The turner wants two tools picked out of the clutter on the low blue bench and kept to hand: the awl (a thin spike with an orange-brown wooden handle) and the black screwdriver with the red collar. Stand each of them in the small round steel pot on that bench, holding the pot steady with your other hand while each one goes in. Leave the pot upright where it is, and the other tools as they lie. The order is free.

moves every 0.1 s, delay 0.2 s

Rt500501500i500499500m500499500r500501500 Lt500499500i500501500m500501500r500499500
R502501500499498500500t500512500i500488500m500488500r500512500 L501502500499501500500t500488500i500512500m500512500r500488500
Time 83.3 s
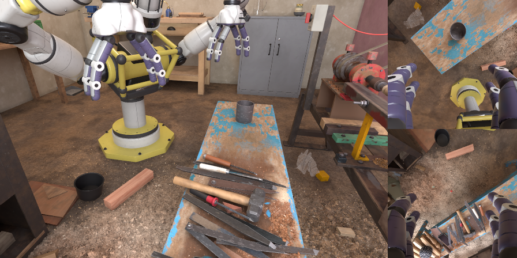C527 R443553440500600500576500565202t529383735i529616735m471616735r471384735e336508472 L544552577500600500424500435202t529617735i529383735m471383735r471617735e567500688

R506503501499494499500 L502505499497502501500
R512506502498487498500t500510499i500490499m500490499r500511499 L505510498494504501500t500490500i500511500m500511500r500489500
R517509501496480496500t500506499i500490499m500490499r500510499 L508516498491507501500t500494500i500511500m500511500r500489500
R522511502495475495500t500505500i500489500m500489500r500511500 L509520497488510502500t500495500i500511500m500511500r500489500
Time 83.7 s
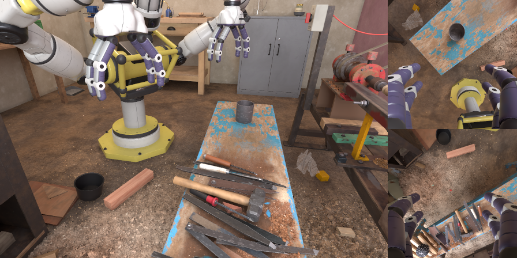C527 R445554440502600498569500572182t529396735i529604735m471604735r471397735e337508472 L545554576500600496422497438182t529604735i529396735m471396735r471604735e569503691

R525512503494473494500t500506500i500488500m500488500r500512500 L511522497486511502500t500495500i500511500m500511500r500489500
R527513503493472494500t500508500i500488500m500488500r500512500e500508495 L511523497486510502500t500493500i500511500m500511500r500489500e520530535
R526513502493471495500t500508500i500488500m500488500r500512500e500508495 L511523496486510502500t500492500i500511500m500511500r500489500e518530535
R526513502492471495500t500508500i500488500m500488500r500512500e500508495 L511523496485510501500t500492500i500511500m500511500r500489500
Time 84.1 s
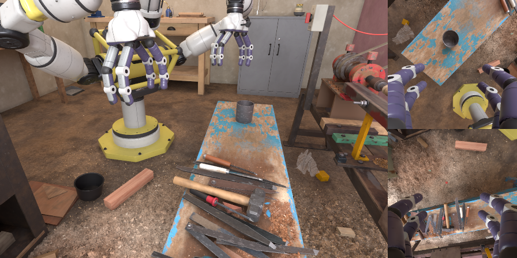C527 R455559441509599493540503592163t529403734i529591735m471591735r471409735e337512470 L549562575497598481414488450164t529598735i529408735m471408735r471592735e575511700

R526513503491473495500t500508500i500488500m500488500r500512500e499511494 L511523497485510500500t500491500i500511500m500511500r500489500
R527514503490472496500t500509500i500488500m500488500r500512500e500512494 L511523497485510500500t500491500i500504500m500504500r500496500
R526514502490472496500t500510500i500488500m500488500r500512500e500512494 L511524496485509500500t500491500i500504500m500504500r500496500
R526513502490472496500t500510500i500488500m500488500r500512500e500511494 L511524496485509499500t500491500
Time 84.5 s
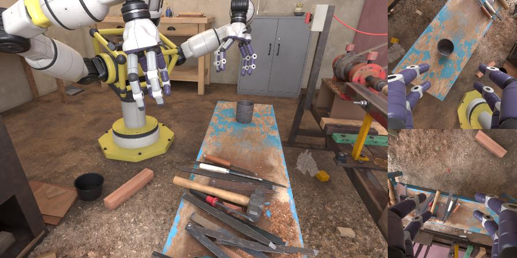C527 R467564442519597487498514599136t529414734i529576734m471576734r471425734e338515468 L553572572493592462408479467138t529586735i529422735m471422735r471578735e582524714

R525512502489474496500t500510500i500488500m500488500r500512500e500509495 L511523497485509498500t500499500i500507500m500507500r500493500
R527513502488473497500t500510500i500488500m500488500r500512500 L511523497484509498500t500492500i500519499m500519499r500481499
R526514502487474498500t500511500i500488500m500488500r500512500 L511525496484508498500t500498500i500504500m500504500r500495500
R526516502487473498500t500512500i500488500m500488500r500512500 L511525496484508497500t500498500i500494500m500494500r500506500
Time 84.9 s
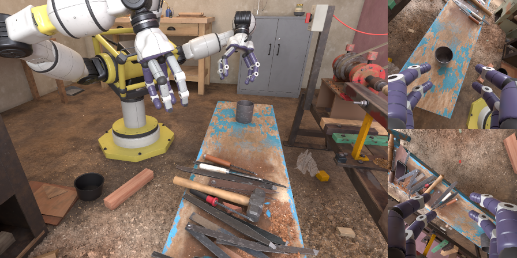C527 R480570443530593481454532583105t529429734i529559734m471559734r471441734e340520465 L558582569488581443403477488121t529577735i529431735m471431735r471569735e587542730

R527513503486473498500t500512500i500488500m500488500r500512500 L511524497484507496500i500489500m500489500
R526513502485475499500t500512500i500488500m500488500r500512500e503509496 L511524496485507496500
R526513502485475499500t500512500i500488500m500488500r500512500e503507497 L511525496485507496500
R526515502484475500500t500512500i500488500m500488500r500512500e504507497 L510525496484506496500
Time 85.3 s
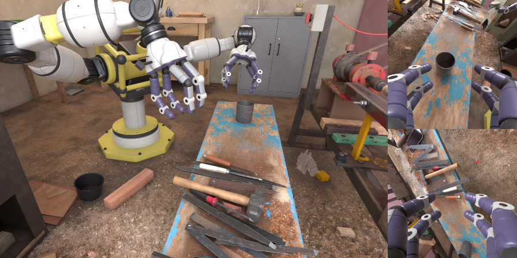C527 R491576443538589476429545554078t529443734i529546735m471546735r471454735e342524463 L562591567486569429402482502123t529575735i529426735m471426735r471574735e588554740

R526515502483476500500t500512500i500489500m500489500r500510500 L511525496483506495500r500501500
R525513503483477500500t500512500i500495500m500495500r500505500 L511524496484505495500
R523512502484478500500t500512500i500496500m500496500r500503500 L510523497485504495500
R518510501487482500500t500501500r500502500 L508518497488503496500
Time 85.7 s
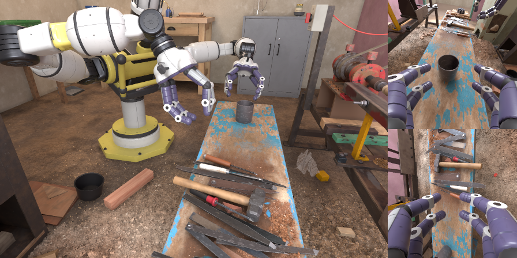C527 R502581444547583471415552512048t529458734i529532735m471532735r471468735e346527462 L566601564482553417402492516124t529575735i529425734m471425734r471575735e586566750

R513506501491488499500t500504498i500488497m500488497r500512497 L507513498492502497500
R507503501496494499500t500505500i500499500m500499500r500501500 L504506499495501499500e498504505
Rt500508498i500492497m500492497r500508497 Le499499502
Rt500514496i500485494m500485494r500516494 L500501500
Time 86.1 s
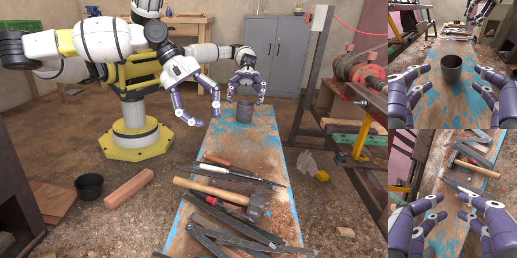C527 R510585445553579469416551483031t529468733i529524733m471524733r471475733e348530461 L569607562481541411402500521124t529575735i529425734m471425734r471575735e584575756

Rt500500501i500505501m500505501r500496501
L500500500
R500500499499500500500
R500502497498499500500e498497501
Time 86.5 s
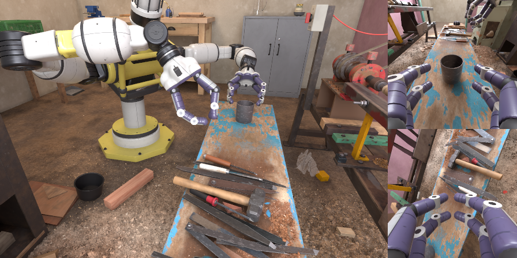C527 R510585445554578469416551483022t529474733i529521732m471521732r471479732e348531461 L569608562481540411402500521124t529575735i529425734m471425734r471575735e584575756

R501505494495498500500r500498501e497497501
R501506490491497500500e497500500
R501510487488495501500e497500500
R502512486486494501500e497500500
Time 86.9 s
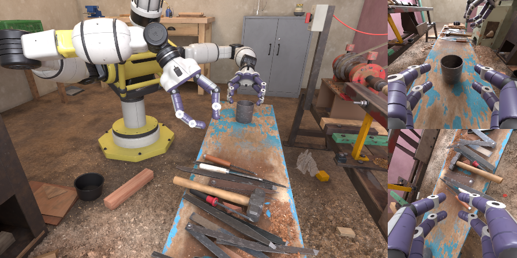C527 R510587442555576465416549476033t529471734i529529734m471529734r471470735e347530461 L569607563481540411402500521124t529575735i529425734m471425734r471575735e584575756

R502511486483492500500e496498501
R502513488481491501500e495500500
R502514491479488502500e494500500
R502513495479487502500e491499500
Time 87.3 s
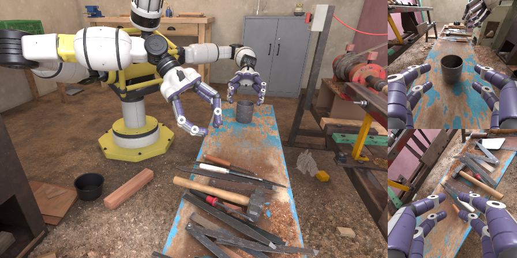C527 R511591436558568455419541459034t529471734i529530734m471530734r471470735e346529461 L569608563481541411402500521124t529575735i529425734m471425734r471575735e584575756

R502513499480486502500e492500500
R502516504480485503500e493500500
R502517509482485503500e493500500
R501515514483485503500e492500500
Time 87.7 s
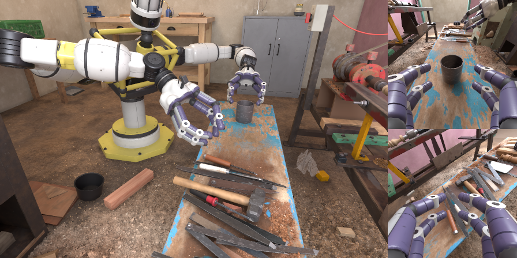C527 R513596434565555448429522433034t529471734i529530734m471530734r471470735e343529461 L569607563481540411402500521124t529575735i529425734m471425734r471575735e584575756

R500515515486486503500e495499501
R500515515488487504500e495498501
R499512514490489503500e494500500
R498510512493492502500e496500500
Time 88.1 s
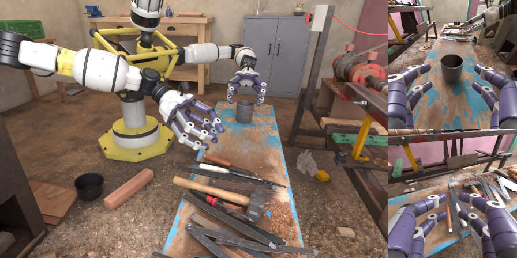C527 R514603441575545452447498415034t529471734i529530734m471530734r471470735e340529461 L569608562481540411402500521124t529575735i529425734m471425734r471575735e584575756

R499508508496495502500e497499500
R500503505498497501500e499500500
Re499500500
hold
